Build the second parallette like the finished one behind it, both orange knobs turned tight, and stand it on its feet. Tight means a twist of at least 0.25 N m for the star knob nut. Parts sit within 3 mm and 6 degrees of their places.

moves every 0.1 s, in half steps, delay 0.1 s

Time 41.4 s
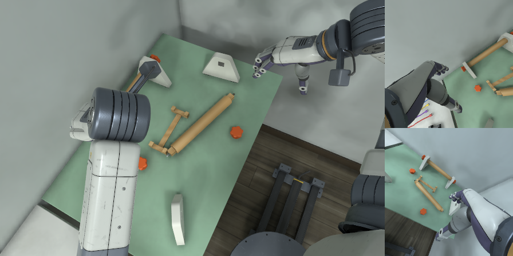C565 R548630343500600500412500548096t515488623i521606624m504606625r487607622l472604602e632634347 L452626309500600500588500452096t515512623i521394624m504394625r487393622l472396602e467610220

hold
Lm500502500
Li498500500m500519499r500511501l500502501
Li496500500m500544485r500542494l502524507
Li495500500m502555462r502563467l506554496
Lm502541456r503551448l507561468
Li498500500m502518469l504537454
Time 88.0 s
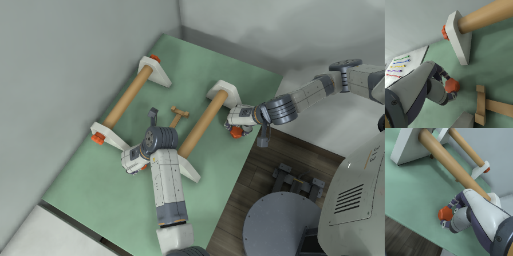C565 R530706346500600499408500539022t515520625i515569625m507544567r491540559l479540554e619680382 L447706318501600500599499515021t515479624i516430625m507456566r490459558l479460553e490663240

R500428526471512504500m500500497l500501498 L513472485522490477500
R501418542457518506500 L517474476528486466500t502481496m500499498r499499499l500499499
R503412562445524507500m500501498r499501499l500501499 L521480471534484458500
R504414581438526506500 L525486466539482452500
R505424589435526506500 L528490466543482450500r500498499e516528436
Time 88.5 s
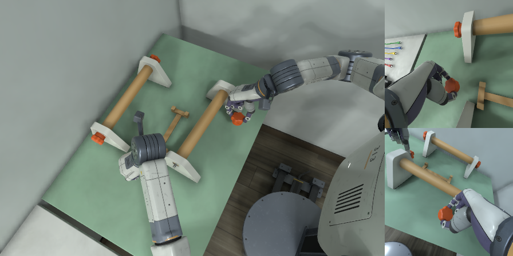C565 R530685356492593465415512551022t515520625i515569625m507545563r490541557l478541552e627670389 L452699314526593525592469522022t515479624i516430625m507455563r490458557l478459551e491667229

R502438595434528508500r500502499 L529492464543482450500
R503458603433530509500 L529494464543480450500
R505482608434528508500 L531496466543480450500
R506510609434528508500 L531498466542480449500
R506538600434528508500 L532496467542482449500
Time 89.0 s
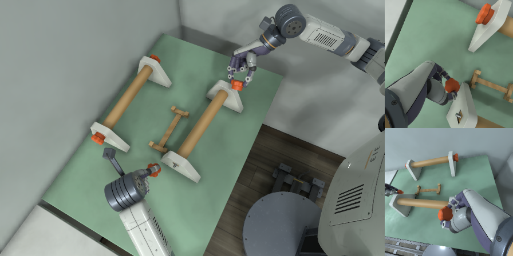C565 R530673380472558423427539556022t515520625i515569625m507545563r490543556l478542551e637669388 L461696306553557563565425515022t515479624i516430625m507455563r490457556l478459551e500677213

R503562578435528506500 L533498470542482452500
R502580551438526506500 L534498474541482453500
R501580521448522507500 L534498481536484460500
R496574499459518505500 L530498491528488469500
R492554488472512503500 L523500501518492478500
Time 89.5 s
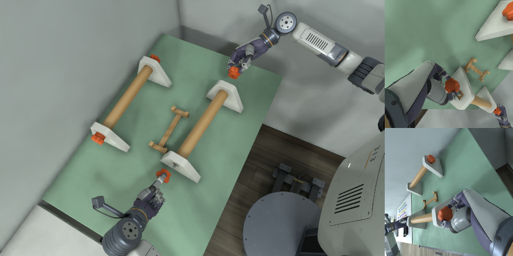C565 R530688395451510413435562543022t515520624i515569625m507545563r490543556l478542551e636682376 L470694300555509583529405492022t515479624i516430625m507455563r490457556l478459551e514687205

R491530485486506501500 L515500507509496489500
R495512491494504501500 L509500508504500495500
hold
R500500497
hold
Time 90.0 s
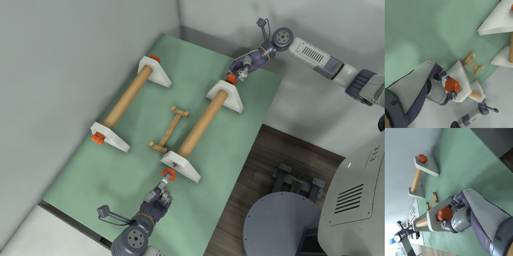C565 R528693392447500415436566540022t515520624i515569625m507545563r490543556l478542551e636685372 L473693301553500585522403486022t515479624i516430625m507455563r490457556l478459551e516688205

hold
hold
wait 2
R500498497 L502500504
R499498494500502500500 L503500505500498500500
R498498490 L505498509
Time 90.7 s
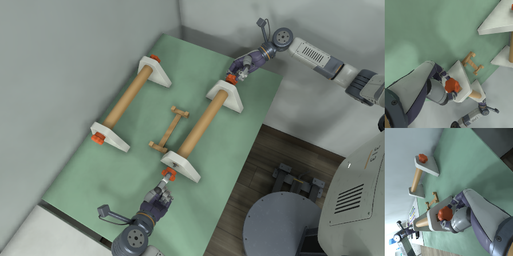C565 R528693392447500415436566540022t515520624i515569625m507545563r490543556l478542551e636685372 L473693302553500585522403486022t515479624i516430625m507455563r490457556l478459551e516689206

R496498489499502502500 L508500509502498501500
R495498488499502502500 L507500511
R495498491 L507500511
R495500491 L505498509
R495500493 L505500507
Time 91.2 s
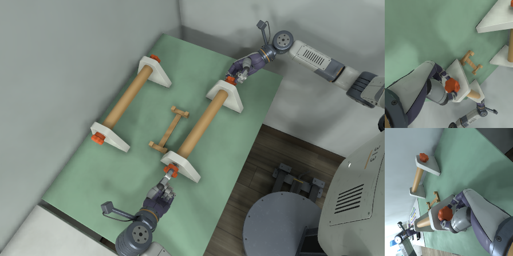C565 R527693389446500416437566541022t515520624i515569625m507545563r490543556l478542551e637686371 L475693305552500585522404486022t515479624i516430625m507455563r490457556l478459551e517689207

hold
hold
hold
R502500501480498468500 L499498502519502531500
R503500500461496437500 L499498502537502562500
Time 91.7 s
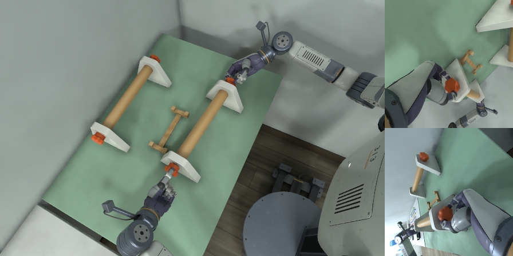C565 R527693388446499416441572537022t514520624i515569625m507545563r490543556l478542551e636684373 L475693305553499585529406481022t516479624i515430625m507455563r490457556l478459551e518690206

R503498503454496421500 L500498500547502578500
R503500500452498419500 L498498499549500579500
R502498501451500418500 L498498499551500580500
R502498501449502420500 L498498499551498580500
R502498501451500421500 L498498499549498579500
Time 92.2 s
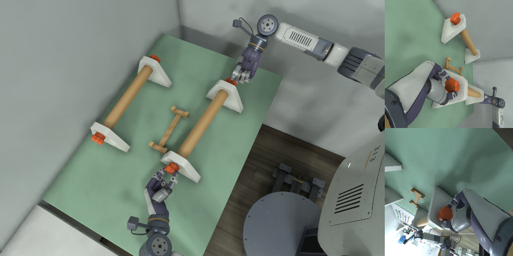C565 R527693388447500415506600496022t514520624i515569625m507545563r490543556l478542551e624672389 L475693305554500584578462450021t516479624i515430625m507455563r490457556l478459551e536698206

R502500501454498426500e426470527 L500498497546498574500
R502498501470498452500 L498500499532500549500
L498500499513500521500
hold
hold
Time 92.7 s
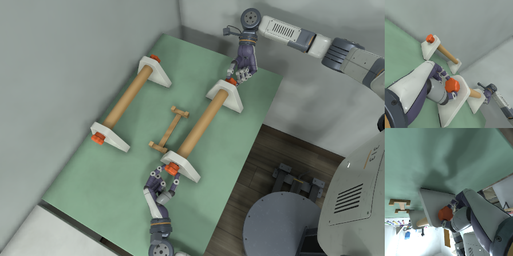C565 R528693388448500415540588475022t514520624i515569626m507545563r490543556l478542551e614668392 L475693305553500585585504447022t516479624i515430625m507455563r490457556l478459551e542701214

hold
R500500500500500500500
hold
Rt503519495
hold
R500500500500500503500t502512498i502488497 L501498498498500499500t500489498i501511498
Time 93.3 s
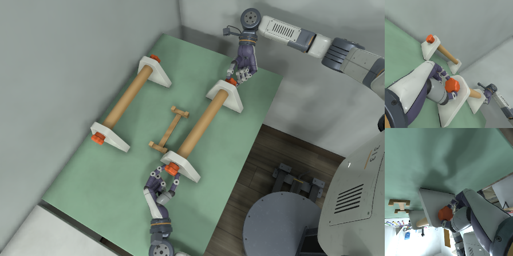C565 R527693388448501415541588476022t515520624i515569626m507545563r490543556l478542551e614668392 L475693305553500585585504447022t516479624i515430625m507455563r490457556l478459551e542701214

R500500503502500507500t500502500i500498500 L501498498497500495500t500498500i500502500
R500500503512500520500t499498500i500502500 L501498498488502483500t500502500i500498500
R499500502529500547500t499496500i500503500 L501500498471502456500t501504500i501497500
R500500500542500568500t499493500i500507500m500500502r500499501l500499501 L501500498456500433500t501505500i500494500m500500502r500501501l500501501
R500500500548500581500i501507500m500499506r500499502l500498504 L501500498451500421500t500504500i500494500m500501506r500500503l500501504
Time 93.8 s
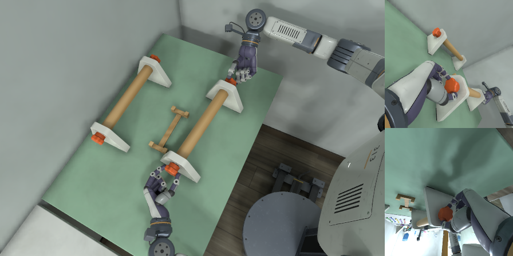C565 R527693388448501415513599493028t515516625i515574626m507545563r490543556l478541551e622670391 L475693305553500585581470449028t516483624i515425625m507455563r490457556l478459551e537698206

R500500500550500585500t500499500m500498507r500498506l500499503 L500500500448500416500t499502500i499495500r500501504l500501503
R499500502554500588500i500501500m499499507r500499504l501498503 L499502502444500410500t499500500i500498500m500500506r500502507l501501506e418462492
R498500499558502594500m499500505l501499504 L497502500440500406500i500501500m500500506
R500500500558502597500m500500504r500498503 L500502500439500404500i500501500r500500503l501501504
R500500500558500597500r500498503 L498500499439500404500r500500502
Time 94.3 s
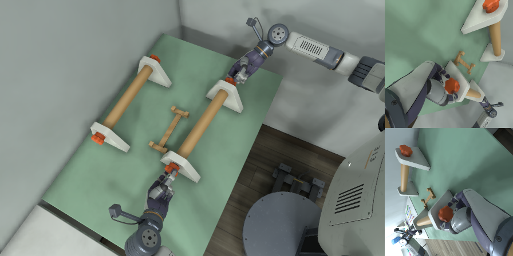C565 R527692388448500415439570537031t515515624i515578626m506543573r490540562l479539557e638681376 L475693305553500585527405483031t515485625i515422625m507456573r490459564l479461558e516688205

R499500502559500595500r500499503l500500502 L500500500439500404500
R500502500559502595500 L500498500439500404500
R500502500549502582500r500501501 L502498501449502420500m500500501r500501501e441456550
R500502497529500547500r500501501 L502498501471502453500
R498500499510500516500r500501501
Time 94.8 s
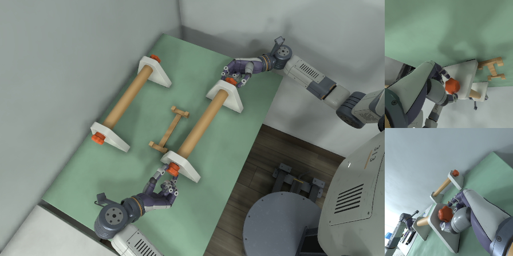C565 R527693389447500415415495553031t515515624i515578626m507543574r490540565l479539559e628696356 L475693305553501585459413527031t515485625i515422625m507456574r490460566l479461559e501678216

Rr500500501
hold
hold
hold
Rt500505500i500494500 Lt500495500i500505500
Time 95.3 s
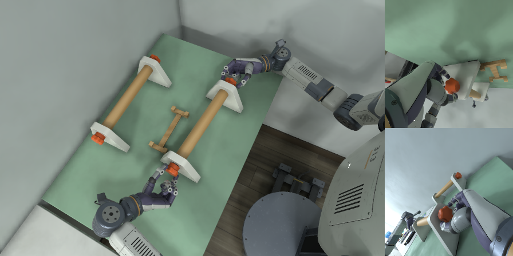C565 R527693389447500415415494553031t515515624i515578626m507543574r490540566l479539559e627696356 L475693305553501585458413527031t515485625i515422625m507456574r490460566l479461559e501678217

L500498503502500501500
Rt500505500i500493500 Lt500495500i500505500e495494493
Rt500505500i500493500 L499500502500500500500t500496500i500505500
Rt500499500i500493500 L498500499t500496500i500501500e493490489
R500500500496500492500t501506499i501492498 L500500500505500507500t500499500i500502500e496494483
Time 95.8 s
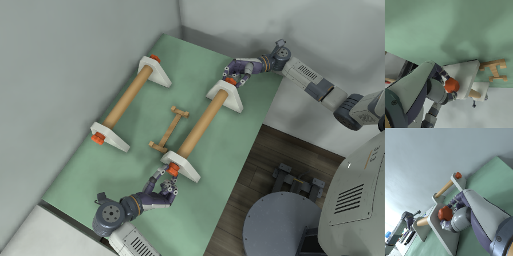C565 R527692389447500415415494553023t515519625i515571626m507543574r490540566l479539559e628696356 L475693305553500585458413526023t515480625i515427626m507456574r490460566l479461559e500677215

R501500498476500460500t501514497i502486496m500500497r500500497l501501498 L500500500524500537500t500493498i501508498m500500499r500500499
R501500498456500428500t502521495i503482494 L500500500545500571500t501486497i502516497m500500497r500500497l500500498
R501500498444500410500m500500497r500500497l501500497 L501498498556500590500t501481495i503520495l501500497e562540440
R501500498441500405500t503520496i502481495m500500497r500500497l500500498 L500498500559500595500m500500497r500500497
R500500500439500404500m500500497l500500498 L497500500562500598500t500481496m500500497r500500497l501499497
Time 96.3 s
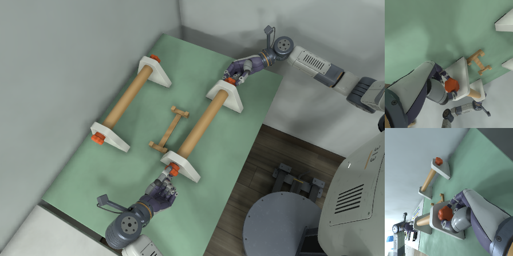C565 R527693388448500415432560542021t514521624i516570625m507543570r491540562l479539556e638684373 L475693305554500584515402491020t516478624i515429625m507456571r490460563l479461557e510684203

R500500500439502401500m500500497r500500497l500500498 L497500500564500599500m500500497r500500497
R500500500442502403500m500500497r500500497l501501498 L500498500562498595500i502519495m500500497r500500497l500500498
R502500501446500409500 L500498500557498588500m500500497r500500497l500500498
R502500501448500416500m500500497r499501498l500501498 L500500500554498583500
R500500500449500420500 L499500502551498580500m500500497r500499498l500499498
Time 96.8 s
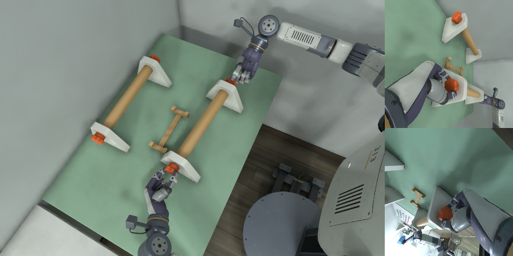C565 R527693388447500415504600498021t514521624i515570626m507543566r490540559l479540553e626669391 L475692305554500584577460451020t515478624i515429625m507456567r490460558l479460553e531695200

R500498500453500425500 L498500499547498578500e571542581
R499498502469500449500m500501498r500501499l500501498 L498500499532498552500t501481495m500500497
R499500502486500476500 L500500500515500523500m500499498r499499499l500499499e523514542
L500500500503500505500
Rt504519495m500501499r500501499
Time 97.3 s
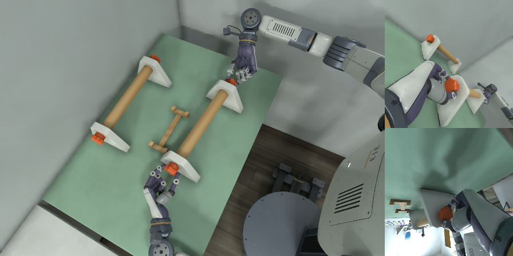C565 R527693388447501415541588475021t514521624i515570626m507544563r490541557l478542551e614667393 L475692306553500585585503447021t515478624i515429625m507455563r490459557l478459551e542701213

Lr500498499
R500500500500500503500t502512498i501488497 Lt501488498i502512498r500499500
R500500500503500505500t500502500i500498500m500499501r500500501 L498500499497500497500t500498500i500502500r500501500
R500500500512500517500t499498500i500502500r500499501 L500500500488500483500t500502500i500498500
R500500500527500543500t499496500i500504500 L500500500473500454500t500504500i500496500r500501500
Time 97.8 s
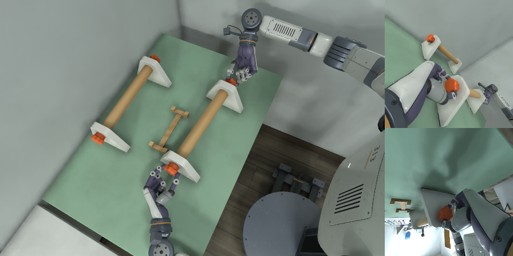C565 R527693388447501415535591479023t515519625i515572626m507544563r490542557l478542551e616667393 L475692306553500585585497447023t515480625i515428626m507455563r490459557l478459551e541701211

R500500500539500566500t500493500i501508500m500500502r500499501l500499501 L501500498458500432500t501506500i500494500m500501502r500500502l500501501
R500500500546498576500m500499506r500499504 L501500498450500423500i500495500m500501506r500500504
R500500500549500579500t500497500i500504500m500499507l500498505e572530463 L500500500448500418500t500502500m500502507r500501503l500502505
R499500502551500583500t500501500m500500506l500499504 L499502502446500412500m500501507r500501506
R499500502554500591500i499499500m499501505r500501504l501498504 L500500500441500405500m499500505
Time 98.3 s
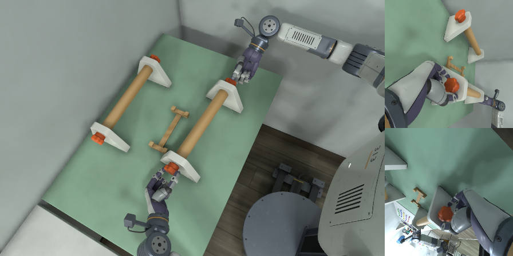C565 R527693388448500415471594518032t515513624i515579626m507543570r490540561l478540555e634673385 L475692306554500584557426464030t515485625i515422626m507457570r490460561l478461555e524692201

R499498502559500598500r500500504l501499503 L498502499436500398500m499499504r500500504l501500502
R500500500561502599500m500500503r500500504 L498500499434500397500r500500502l501500502
R500500500561502596500t500501500l500500502 L500500500436500398500r500500502
R500502500558500594500m500500501 L502500501437500400500l500500502
R498502499551500583500l500500501 L502498501446502412500i500501500e438452553
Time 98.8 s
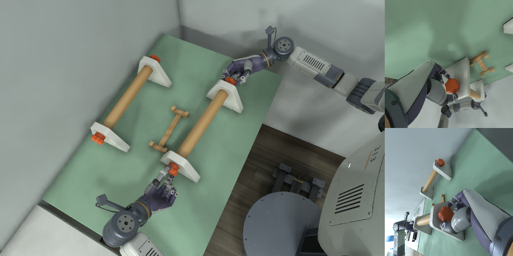C565 R527692389448500415417521551031t515515625i515578626m506543574r490540566l479539559e634692362 L475693305553501585473405517031t515485625i515421626m506456574r490460566l479461558e504681213

R498500499531502551500 L502498501468502448500
hold
R501498498
hold
hold
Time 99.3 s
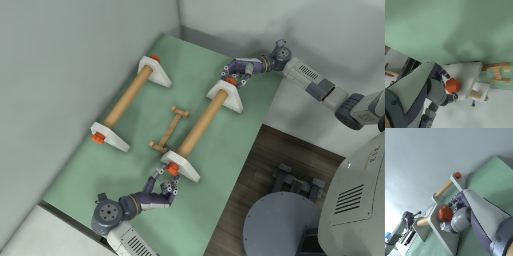C565 R527692388447500415416495553030t515515625i515578626m506544574r490540566l479539559e628696356 L475693305553501585453417530031t515485625i515422626m506456574r490460566l478461559e498676216

L499500502
hold
L499498502
hold
R500500500
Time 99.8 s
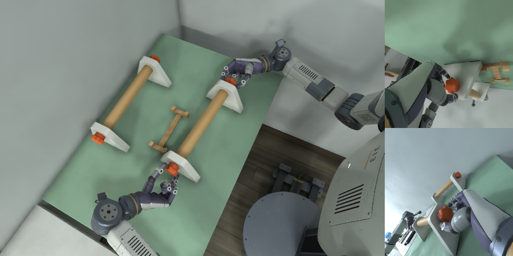C565 R527692388447500415415495553030t515515625i515578626m506544574r490540566l479539559e628696356 L475692305553500585453417530031t515485625i515422626m506456574r490460566l478461559e498676217

hold
hold
Rt500505500i500493500 Lt499495500i500506500
hold
Rt500505500i500493500 Lt500495500i500506500
Rt500504500i500492500 Lt500495500i500506500
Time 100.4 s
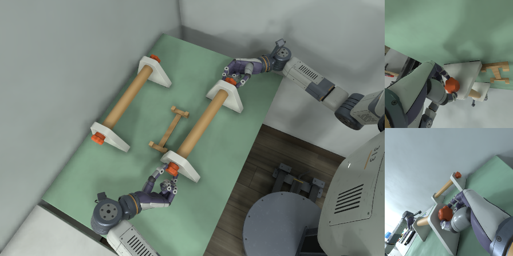C565 R527692388447500415415495553024t515519625i515572626m506544574r490540566l479539559e629696356 L475692305553500585453417530024t515480625i515426626m506456574r490460566l478461559e498676217

Rt500501500i500496499 Lt500495500i500501500
R500500500496498492500t500507499i501490498m500500499r500500499l500501500 L500500500505500507500t500497499i500505499
R500500500478498461500t501515497i502484496m500500497r500500497l501501498 L500500500522500533500t501490498i501512498m500500498r500499498l501500499
R500500500456500428500t502520495i503480494 L502502501537500562500t501484496i502519495m501500497r500500497l501500497
R501500498444502410500m500500497r500500497l501501497 L500500500547500578500t502482496i503520495
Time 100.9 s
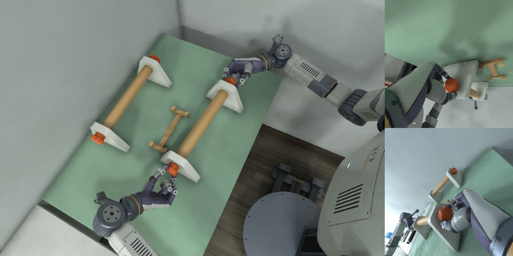C565 R527693388448501415418526551021t514520624i515569626m506544572r490540563l479539557e635691363 L475693305553500585473405517021t515479624i515429626m506456572r490460564l479461558e501678211

R501500498442502406500t503521495i503480494m500500497r500500497 L500500500551500580500t501480495i503520495m500500497r500500497l501500497
R500500500439500404500m500500497l500500498 L499500502554500583500m500500497r500500497
R500500500439500401500m500500497r500500497l500500498 L499498502555500584500m500500497r500500497l500500498
R500500500437502400500 L500498500554500586500m500500497r500500497l500500498
R500500500439502401500i502479494m500500497r500500497l500501498 L499498502554498586500
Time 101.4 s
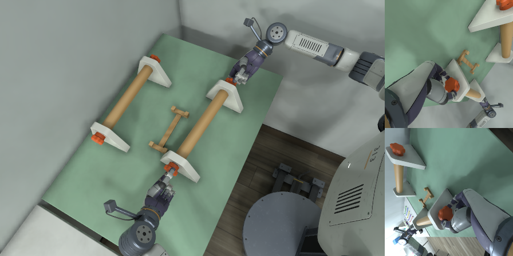C565 R527693388447500415475596515021t514521624i515570626m506544568r491540559l479540554e634672387 L475693306554500584545415472020t515478624i515429626m507456568r490460560l479461554e517687198

R500500500441500402500 L500498500554498583500m500500497r500499497l500499498
R500500500442500406500m500500497r499501498l500501498 L500498500552500579500
R500498500456500430500 L499500502549500579500m500500497
R500498500480498468500 L499498502549500576500e567540563
Rt503520495m500501498r500501499l500501499 L500498500540498564500m500499498r499499499l500499499e561536581
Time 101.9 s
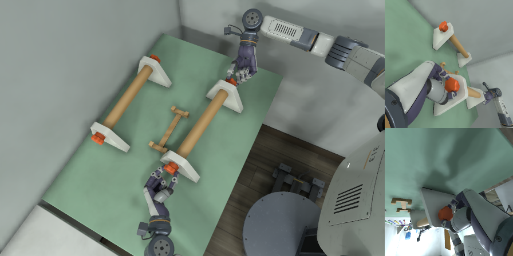C565 R527693388447500415540588475021t514521624i514570626m506544564r490541557l478541552e615667393 L475692306554500584583484447020t515478624i515429626m507456564r490459557l479460552e536698204

L501498498524498537500
hold
Rr500502499 Lr500498499l500499499
hold
hold
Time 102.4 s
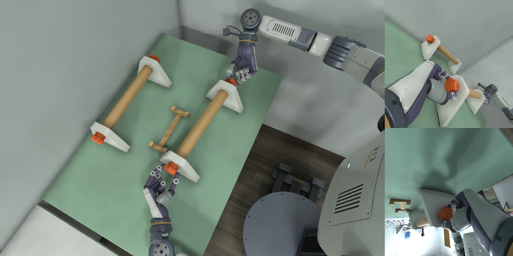C565 R527693388447500415540588476021t515521624i514570626m506545562r490543556l478542551e614667393 L475692306553500585585503447021t514478624i515429626m507455563r490457556l478458551e541700211

R502500501503500503500t502515497i503484496 L500500500497502497500t501486497i502516496
R500500500507500511500t501505499i501494499 L500500500493502489500t501495499i501505499
R500500500521500535500t500499500i500501500r500499500 L501500498479500465500t500501500i500499500r500501500
R499500502537500559500t499497500i499503500 L501500498463500441500t501503500i500496500e462478448
R500500500547500575500t499495500i500505500 L501500498453500425500t501504500i500495500
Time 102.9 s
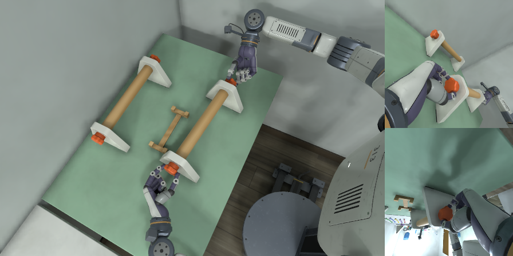C565 R527693388447500415519598489025t516519624i514572626m506545562r490543556l478542551e622668392 L475692306553500584582477448024t513480624i515426626m507455563r490458556l478458551e536698205

R500500500551500583500t499494500i501508500m500499505r500499504l501498503 L500500500448500418500t501506500i500494500m500501505r500500503l500501501
R500500500551500586500t499494500m500499506l500499503e575538453 L500502500446500414500i500495500m500501506r500501504l501502505
R499498502556500593500t500497500i501502500m500501507r500498507l500499504 L500502500441500408500t501502500m500500506r500502507l500502504
R499498502559502595500t500502500m500500506r500499505l500499502 L500502500439498404500i500501500m500500506r500501505l501502506
R499500502559502598500m500500505r500500504l501498504 L498500499438498402500m500500505r500500504
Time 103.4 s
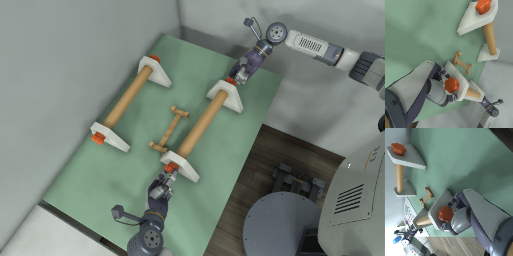C565 R527692388448500415444575534034t515513624i515579626m506544570r490540562l478540555e638678379 L475692306553500585533408479032t515485624i515420626m507456570r490460562l478461555e516687201

R500502500559500598500m500499504r500500502l501499504 L500500500438500402500m500500504r500500502l501500504
R500502500559500598500r500500502 L500500500439502401500r500500502l500500502
R500500500554502588500l500500502 L502498501444502410500r500500502
R498500499534502556500r500500501 L500498503466502444500e464472543
hold
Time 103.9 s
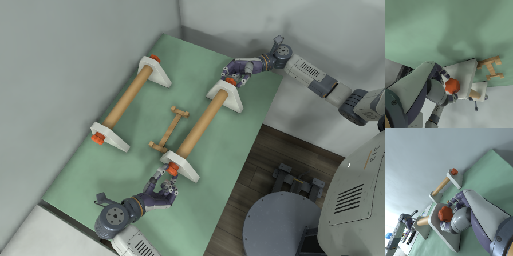C565 R527693388447500415415497553031t515515624i515578626m506543574r490540565l479539559e629695357 L475693305553501585460412526031t515485624i515422626m507456574r490459566l478461559e500678215

L503498500498500496500
L503498500
hold
Rt500505500i500494500 Lt500495500i500506500
R501500498 L499500502502500501500
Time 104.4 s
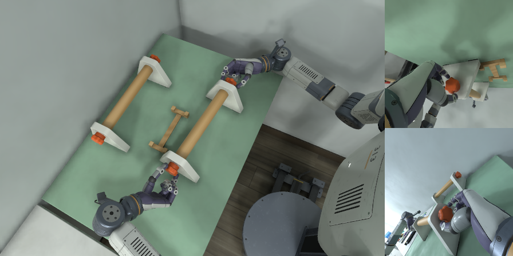C565 R527693388447500415415495553029t515516624i515577626m506543574r490540566l479539560e629696357 L475692305553501585459413527030t515484624i515423626m507456574r490459566l478461559e500677216

R501500498i500494500 L500500500i500506500
Rt500504500i500494500 L500500500500500500500t500496500i500506500
Rt500504500i500498499 L500500500i500507500
Rt500502500i500495499 Lt500498500i500505499
R500500500488500480500t501510498i501489497m500500498r500500499l500500498 L502500501513500521500t501491498i502511497m500500498r500500498l501499499
R500500500466500444500t501517496i502482495m500500497r500500497 L502500501537500556500t502483496i503517495m500500497r500500497l501500497
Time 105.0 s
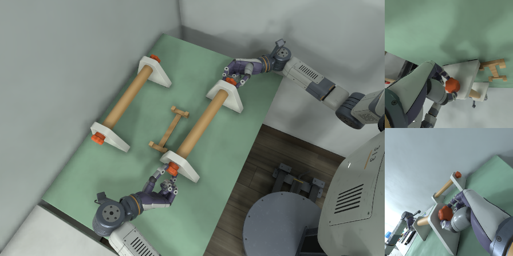C565 R527693388447500415415497553023t515520625i515572625m506543574r490540566l479539559e630695358 L475693305553501585460412526023t515480625i515429626m507456574r490459566l478461559e501678214

R501500498449500417500t502520495i502481495m500500497l501500497 L500500500554500583500t501481496i503519495m500500497l501500497
R501500498442500406500m500500497r500500497 L500498500559500592500t501481496m500500497r500500497l501500497
R500502500439500404500m500500497r500500497l501501497 L499498502561500596500i502519495m500500497r500500497
R500502500441500402500m500500497 L499498502561500596500t500482496m500500497l500500498
R500502500441500402500m500500497r500500497l500500498 L499498502561500596500m500500497r500500497l500500498
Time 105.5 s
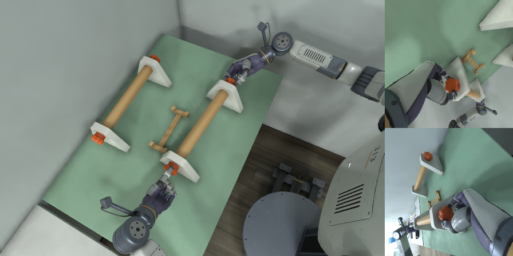C565 R527693388448500415444575534021t514521624i515570625m506544569r491540561l479540555e638676381 L475693306554500584533408479021t516479624i515429625m507456569r490460561l479461555e517687200

R502500501444502407500m500500497l500500498 L500498500557498591500
R502500501447502413500m500500497r499501497l500500498 L500498500555498587500m500500497r500499497l500499498
R502500501451500418500 L500496500553498580500
R500500500451500421500m500501498l500501498 L499498502552500579500m500500497r500499498l500499498e572542564
R501500498460500436500 L497498500542498565500
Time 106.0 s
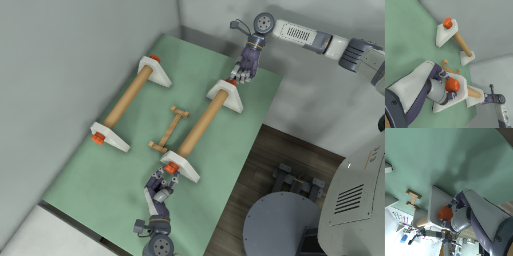C565 R527693388447500415518598489021t515521624i515570625m506544565r490541558l479540552e620667393 L475692306554500584582475448021t515479624i514429625m507456565r490459558l479460552e537698205

R500500500476500463500m500501498r500501499l500501499 L500500500525498539500
Lm500499499r499499499l500499499
L501498498500500503500
Rr500501499l500501500
Rt502516497i502484496 Lt502484497i503517496r500499499
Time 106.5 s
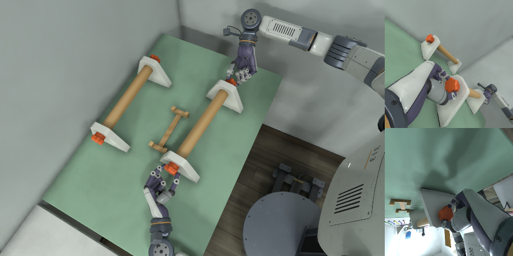C565 R527693388447500415540588475022t514521624i515570625m506545563r490542557l478541551e615666394 L475692306553500585585503447022t514479624i514430625m507455562r490458556l478459551e540700211

R503500500503498503500t501507499i501493499 L500498500498500499500t500493499i501507499r500499500
R503500500505498507500t500499500i500501500r500499500l500499500 L500498500495500493500t500501500i500499500r500501500
R500500500515500525500t500497500i500503500 L500498500481500469500t500503500i500497500r500501500
R500500500529500547500t499496500i500505500 L501500498466500444500t501504500i500495500
R500498500539500563500t500495500i500506500m500499504r500498502l500500501 L503500500455500429500t501506500i500493500m500501504r500501502l501502502
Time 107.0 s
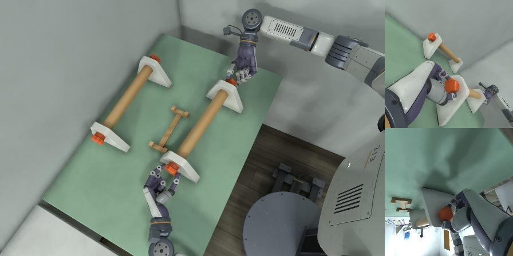C565 R527693388447500415529594482026t515518624i515573625m506545563r490542556l478541551e620667393 L475692306553500585584486447025t514481624i514427626m507455562r490458556l478458551e536698204

R500498500542500568500m500499506r500499506l501498506 L501502498451500421500t501503500i501495500m500502507r500501506l501502505
R500500500544500570500t500499500m500500507 L500502500448500416500i501498500m500501508r500501505l500501504
R499500502546500576500t500501500m500500506r500500504l501499503 L500502500443500409500m500500506l500501503
R499500502551500583500m500500505r500500502l500500502 L500500500439500404500m500500505r500500502l500500502
R500500500553500587500r500500502 L498502499436500398500r500500502
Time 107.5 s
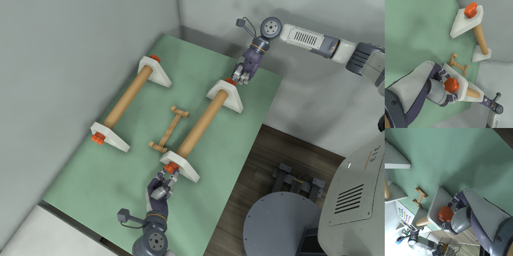C565 R527693388448500415466592521031t515515624i515578625m506544571r490540562l478539556e637673384 L475692306553500585545415472031t515485624i515421626m507456571r490460561l478461555e515686199

R500500500551502586500m500500502r500500502 L500502500437500400500r500500502l500500502
R500500500551502586500r500500502l501500502 L500500500437500400500r500500502e422450563
R500500500553500587500r500500502 L500498500436502398500r500500502l500500502
R500500500555500587500 L500496500454502426500r500500502l501500502
R498502499554500586500 L503498503479502465500r500500502
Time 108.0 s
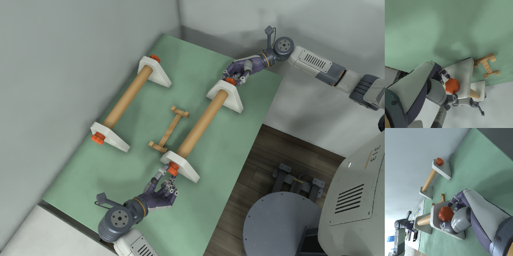C565 R527692388448500415417524551030t515515624i515578625m506544574r490540565l479539559e634692362 L475693305553501585461411525031t515485624i515422626m507457574r490460565l478461558e498675214

R500500497539500563500
hold
R500498500505500507500 L499500502500500500500
hold
hold
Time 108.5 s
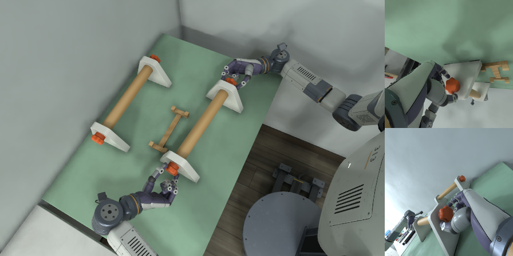C565 R527692388447500415416482552030t515516624i515578625m506544574r490540566l479539559e626696356 L475693306553500585454416529031t515485624i515422626m507457574r490460566l479461559e498675216

Rt500505500i500495500 L499500502502500501500t500495500i500505500
R500500500500500497500
Ri500495500 L499498502t500495500i500505500
R500502500500500500500t500504500i500495500 Lt500496500i500506500
Rt500499500i500495500 Lt500496500i500506500
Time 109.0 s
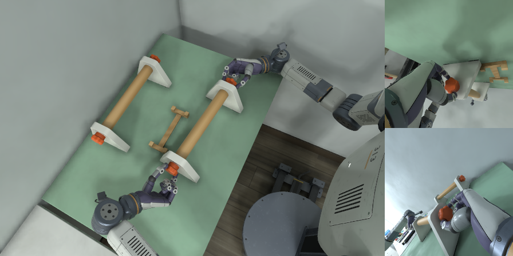C565 R527692388447501415416483552024t515519624i515573625m506544574r490540566l479539559e627696356 L475692306553500585455416529023t515480624i515426626m507457574r490460566l479461559e498675216

R500500500497500495500t501500500i500499500 L500500500505500507500t500496500i500501500
R500500500478500464500t500508499i501493499m500500499r500500499 L499500502527500540500t501495499i501507498r500500499
R501500498459500433500t501516497i502487497m500500497r500500497l500500497 L499502502549500576500t501488497i502515496m500500497r500500497l500500498
R503498500448500418500t502520495i503482495 L501500498561500596500t501483496i503521495
R500500500446500414500t503519496m500500497r500500497l501500497 L500498500564500602500t501482496m500500497r500500497l501500497
